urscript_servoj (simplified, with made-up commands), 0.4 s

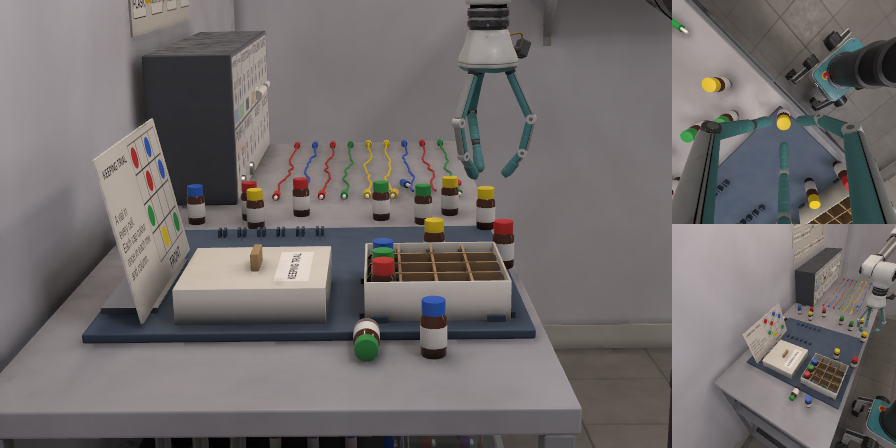R joints 130 46 -125 133 -78 68 148, 336 -133 103, 0 1 -100, -32 95 1, 43, tips 0 -27 199, 24 14 200, -24 14 199. Torso joints 287. Base. Camera 412 1347 403, 10 -96 -25, -100 -9 -2
servoj([2.2669, 0.8080, -2.1897, 2.3179, -1.3630, 1.1870, 2.5913])
rq_move(193)
set_thumb([0.000, -0.027, 0.199])
set_index([0.024, 0.014, 0.200])
set_middle([-0.024, 0.014, 0.199])
set_torso([0.287])
set_base([0.000, 0.000, 0.0000])

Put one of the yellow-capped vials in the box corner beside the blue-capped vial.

servoj([2.2609, 0.8074, -2.1945, 2.3189, -1.3722, 1.1859, 2.5947])
set_thumb([0.000, -0.028, 0.199])
set_index([0.024, 0.013, 0.200])
set_middle([-0.024, 0.013, 0.199])
set_base([0.000, 0.000, -0.0002])
